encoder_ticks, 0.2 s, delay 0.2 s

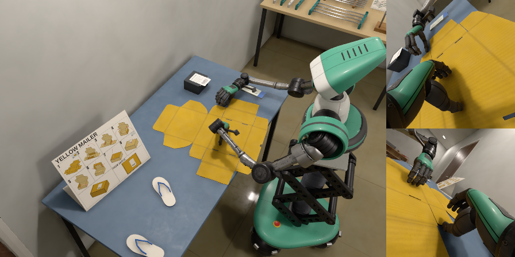R joints 36 27 -12 54 114 -71 -97, 584 -201 31, 30 64 -71, 29 65 71, 36, tips 14 21 124, 21 72 125, 4 72 125, -12 72 122, -28 74 109. L joints 44 19 -38 80 67 -80 -59, 503 33 17, 1 -1 -100, 1 100 -1, 80, tips 15 1 124, 21 -94 125, 4 -92 125, -12 -95 122, -28 -95 107. Torso joints 247. Base. Camera 206 1252 1462, 24 -62 -74, -93 -37 0
2453,2356,1908,2663,3347,1236,948,36,14,21,124,21,72,125,4,72,125,-12,72,122,-28,74,109,2546,2261,1616,2960,2814,1139,1380,80,15,1,124,21,-94,125,4,-92,125,-12,-95,122,-28,-95,107,247,0,0,2048

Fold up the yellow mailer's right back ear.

2450,2355,1907,2684,3342,1244,967,25,15,22,124,21,71,126,4,72,125,-12,72,122,-27,74,109,2545,2257,1611,2943,2810,1143,1373,81,15,-1,124,21,-94,126,3,-100,126,-12,-95,122,-28,-96,107,246,0,0,2048
